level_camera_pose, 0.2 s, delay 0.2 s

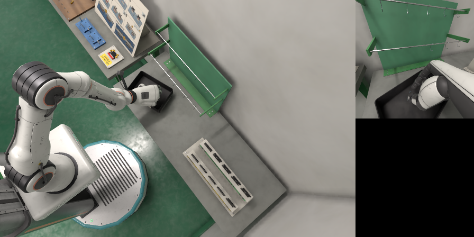R -139 1126 508, 0 85 52, 100 0 -1, 3, tips 21 49 176, 23 83 177, 8 62 105, -14 57 94, -30 55 85. Base. Camera 1186, 0 96 28, 100 0 0
R465782377500585552600500499003t500500500i500500500m500500500r500500500l500500500 B500500500

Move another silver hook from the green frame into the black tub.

R468772373514577562599495485003t500499500i500502501r500501499
